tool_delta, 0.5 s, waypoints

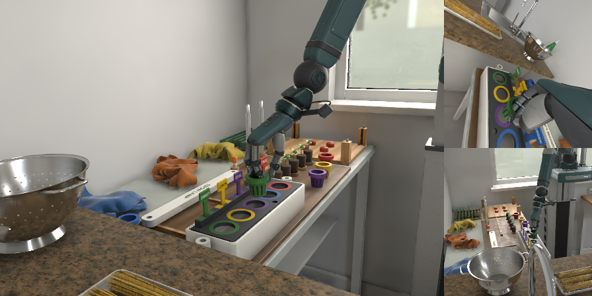R 90 272 781, 0 100 0, -97 0 -24, 6, tips 15 37 124, 21 59 125, 4 59 125. Base. Camera 427, -1 26 97, 100 4 0

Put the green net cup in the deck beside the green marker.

R580596506499500488494t501507497i500496498m500497499 B500500500
